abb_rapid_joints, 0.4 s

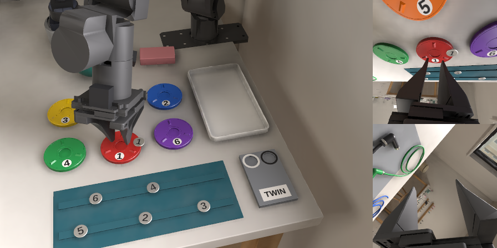R joints -30 -19 146 4 37 10, 362 -313 113, 80 46 -39, -12 75 65, 75. L joints 39 10 115 30 96 12, 350 77 31, 39 -18 -90, 43 90 0, 24. Camera 777 90 523, -65 15 -74, 22 97 1
T_ROB_R: MoveAbsJ [-30.3,-18.8,145.6,3.9,36.8,10.4], vmax, fine, tool0;
T_ROB_R: g_MoveTo 75.0;
T_ROB_L: MoveAbsJ [38.8,10.3,115.2,29.6,95.8,11.9], vmax, fine, tool0;
T_ROB_L: g_MoveTo 24.2;

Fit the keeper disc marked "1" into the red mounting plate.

T_ROB_L: MoveAbsJ [36.5,3.7,122.3,25.1,95.6,10.1], vmax, fine, tool0;
T_ROB_L: g_MoveTo 32.2;
